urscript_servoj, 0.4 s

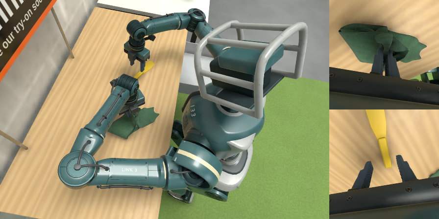R joints 92 36 -81 99 93 -99 160, 463 -138 234, 0 1 -100, -99 12 0, 51. L joints 106 35 -96 121 103 -86 54, 352 93 229, 0 0 -100, -51 -86 0, 6. Torso joints 254. Base. Camera 105 405 1002, 15 -46 -88, -88 -47 9
servoj([1.5975, 0.6308, -1.4107, 1.7307, 1.6241, -1.7287, 2.7961]) # right
rq_move(137) # right
servoj([1.8574, 0.6041, -1.6797, 2.1081, 1.8023, -1.5027, 0.9496]) # left
rq_move(240) # left
set_torso([0.254])
set_base([0.000, 0.000, 0.0000])

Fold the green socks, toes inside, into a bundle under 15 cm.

servoj([1.6007, 0.5693, -1.4181, 1.8400, 1.6412, -1.7155, 2.7033]) # right
rq_move(144) # right
servoj([1.8801, 0.7666, -1.6762, 2.1035, 1.8143, -1.4921, 1.0575]) # left
rq_move(243) # left
set_torso([0.255])
set_base([0.000, 0.000, 0.0001])
